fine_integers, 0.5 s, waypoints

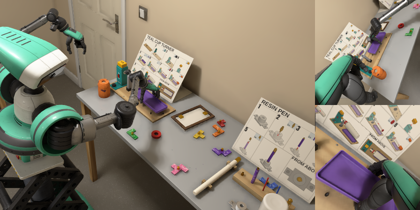R 686 21 47, -1 -1 -100, 100 2 -1, 86, tips 15 -5 124, 21 97 126, 4 95 125, -13 100 122, -27 92 108. L 404 301 313, -1 0 -100, -82 58 1, 37, tips 15 -11 124, 15 -82 125, 6 -43 74, -10 -40 66, -21 -39 59. Base. Camera -228 -1032 1068, 54 58 -61, 76 -65 6
68610,2140,4713,-21937,-22482,135,8582,1467,-480,12445,2062,9694,12601,373,9511,12520,-1266,9974,12178,-2694,9249,10799,40350,30067,31277,14420,-27765,-46,3675,1470,-1087,12420,1494,-8197,12508,621,-4326,7393,-985,-4032,6598,-2149,-3872,5920,0,0,0

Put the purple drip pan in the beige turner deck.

68459,2270,4313,-21925,-22561,201,7140,1409,10,12532,2070,9620,12616,395,9099,12499,-1270,9928,12228,-2747,9316,10780,40355,30059,31289,14418,-27763,-54,3699,1488,-1011,12411,1493,-8182,12507,622,-4344,7338,-990,-4046,6544,-2122,-3870,5899,0,-1,-2
